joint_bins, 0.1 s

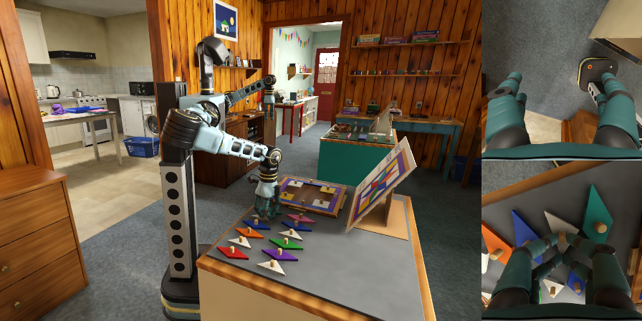R joints 44 98 -67 129 80 -69 -15, 320 -373 34, 0 0 -100, 64 77 0, 7, tips 19 -11 130, 19 13 130, -19 7 128, -19 -5 128. L joints -37 86 63 110 96 -115 109, 355 450 260, 0 0 -100, 0 -100 0, 112, tips 19 66 131, 19 -66 131, -19 -66 131, -19 66 131. Torso joints 643. Base. Camera 274 -1193 504, -6 95 -31, 100 6 0

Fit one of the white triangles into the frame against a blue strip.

131 128 133 129 133 121 128 0 128 128 128 128 128 128 128 128 128 128 128 128 128 128 128 128 128 128 128 255 128 128 128 128 128 128 128 128 128 128 128 128 128 128 128 128
